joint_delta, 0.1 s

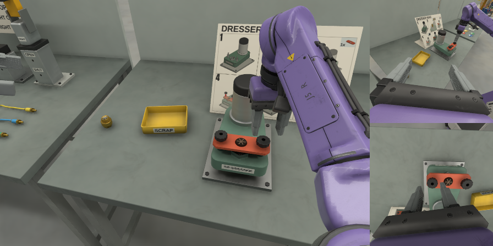R joints -35 112 -126 85 55 137 134, 474 -463 1021, 0 0 -100, -12 99 0, 44. L joints 144 67 77 125 112 46 -11, 427 70 1171, 48 -79 -38, -87 -50 -5, 94. Torso joints 610. Base. Camera 71 -366 1391, 73 16 -67, 16 -98 -7

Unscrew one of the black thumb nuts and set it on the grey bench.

R497497502504500497510500 B500500500
